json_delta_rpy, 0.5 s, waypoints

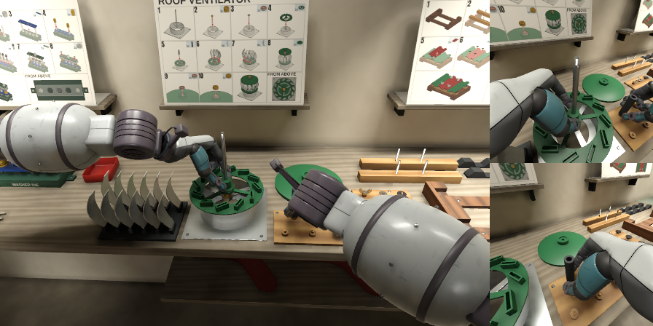R 797 -118 39, 22 49 -84, 91 -41 0, 13, tips 21 35 153, 23 82 155, 9 54 93. L 763 69 98, 11 -52 -85, -99 -17 -2, 13, tips 23 -34 153, 23 -79 155, 8 -56 78. Base. Camera 196 -264 574, 75 36 -55, 41 -91 -3

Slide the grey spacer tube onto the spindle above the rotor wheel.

{"right": {"position": {"x": 0.1, "y": 0.1, "z": -0.1}, "grip": 0.02, "thumb": {"thumb_x": 0.2, "thumb_y": 7.1, "thumb_z": 0.0}, "index": {"index_x": 1.1, "index_y": -7.6, "index_z": 0.1}, "middle": {"middle_x": 0.0, "middle_y": 0.1, "middle_z": 0.2}}, "left": {"position": {"x": 0.1, "y": -0.1, "z": -0.1}, "grip": 0.22, "thumb": {"thumb_x": -1.0, "thumb_y": 8.9, "thumb_z": -0.2}, "index": {"index_x": -1.1, "index_y": -9.6, "index_z": -1.0}, "middle": {"middle_x": 0.0, "middle_y": 1.0, "middle_z": 8.5}}, "base": {"forward": 0.0, "left": 0.1, "turn_left": 0.0}}
